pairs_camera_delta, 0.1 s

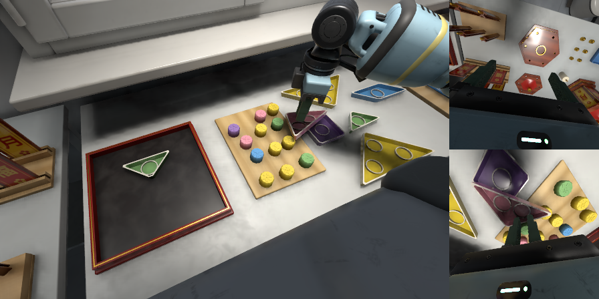R 198 -93 524, -1 65 76, -22 74 -63, 15. L -618 127 91, 0 57 82, -92 32 -22, 110. Base. Head -23 55. Camera 455, 0 -57 -82

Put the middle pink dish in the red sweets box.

R: position x=+19 y=-5 z=+4 rotation rx=-1.5 ry=-14.4 rz=-16.2 | L: position x=+0 y=+0 z=+0 | base forward=+0 left=+0 turn_left=+0.0 | head pan=+0.1 tilt=+0.0
